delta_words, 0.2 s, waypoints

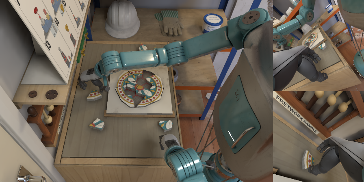R -184 770 620, 2 99 12, -97 -1 26, 63, tips 15 7 125, 22 85 125, 4 85 126. L 121 755 310, 0 100 0, 22 0 -98, 50, tips 15 -14 125, 21 -79 126, 4 -79 125. Base. Camera 842, 1 79 62, 100 -1 0

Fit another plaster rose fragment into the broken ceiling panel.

R down 2 away 1 tipnear 4 cw 24 tipleft 2 open 1t500500500i500500500m500500500 L open 1t500500500i500499500m500500500
